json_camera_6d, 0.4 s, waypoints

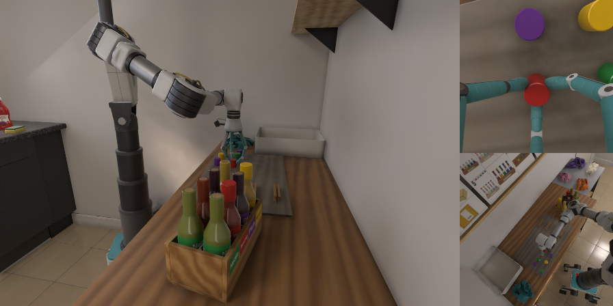R 15 37 1160, -1 95 30, 78 -18 60, 24, tips 0 -17 198, 15 10 199, -17 11 199. Base. Camera 427, 1 -95 -30
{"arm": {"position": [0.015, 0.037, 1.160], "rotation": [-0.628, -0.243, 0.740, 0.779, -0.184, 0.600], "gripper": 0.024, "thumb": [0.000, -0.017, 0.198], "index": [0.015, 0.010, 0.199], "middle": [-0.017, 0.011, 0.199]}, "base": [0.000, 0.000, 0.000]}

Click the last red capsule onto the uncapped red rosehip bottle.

{"arm": {"position": [0.011, -0.009, 1.116], "rotation": [-0.627, -0.240, 0.741, 0.779, -0.187, 0.599], "gripper": 0.010, "thumb": [0.000, 0.008, 0.189], "index": [-0.018, -0.011, 0.182], "middle": [0.016, -0.009, 0.183]}, "base": [0.000, 0.000, 0.000]}
